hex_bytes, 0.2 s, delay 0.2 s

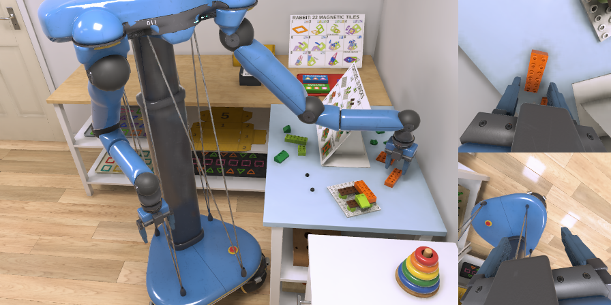R -299 1021 907, 0 100 0, -83 0 -55, 94. L 575 935 1104, 8 99 11, -78 -1 63, 50. Base. Camera 1756, -3 60 80, 100 5 0

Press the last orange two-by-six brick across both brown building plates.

80080080080080080000080080080080080080076B800800800
